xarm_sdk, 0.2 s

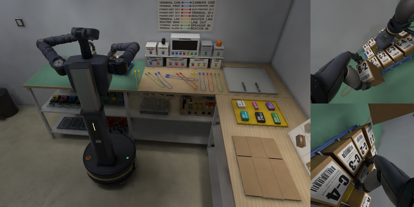R 692 -15 102, 49 -23 -84, 18 97 -16, 52, tips 15 13 125, 24 81 125, 6 80 126, -10 43 56, -22 42 51. L 568 157 254, -1 0 -100, -98 18 1, 73, tips 15 -4 125, 24 -91 125, 6 -92 125, -10 -42 56, -22 -42 51. Base. Camera -1300 -551 1091, 78 4 -62, 3 -100 -3
right.set_servo_cartesian([692.1, -14.5, 102.2, -169.3, 30.9, 175.2])
right.set_gripper_position(464)
right.move_thumb(15.0, 12.8, 124.6)
right.move_index(23.9, 80.9, 125.4)
right.move_middle(6.5, 79.5, 126.0)
right.move_ring(-9.8, 43.0, 55.9)
right.move_little(-21.9, 42.0, 50.9)
left.set_servo_cartesian([567.7, 157.1, 254.4, 179.6, -0.3, -100.3])
left.set_gripper_position(646)
left.move_thumb(14.9, -3.7, 124.5)
left.move_index(24.0, -91.4, 125.3)
left.move_middle(6.1, -91.9, 125.3)
left.move_ring(-10.1, -42.4, 56.1)
left.move_little(-21.6, -41.5, 51.0)
base.move(0.0, 0.0, 0.0)

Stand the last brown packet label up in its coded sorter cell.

right.set_servo_cartesian([692.0, -14.7, 102.2, -169.3, 30.9, 175.3])
right.set_gripper_position(520)
right.move_thumb(15.0, 9.4, 124.6)
right.move_index(23.9, 85.3, 125.4)
right.move_middle(6.4, 83.9, 126.0)
right.move_ring(-9.9, 43.3, 55.9)
right.move_little(-21.6, 42.1, 50.9)
left.set_servo_cartesian([568.0, 156.7, 254.4, 179.6, -0.3, -100.3])
left.set_gripper_position(514)
left.move_thumb(16.0, -28.7, 122.7)
left.move_index(22.5, -78.4, 125.3)
left.move_middle(6.2, -80.6, 124.0)
left.move_ring(-10.2, -42.7, 55.8)
left.move_little(-21.2, -41.5, 51.0)
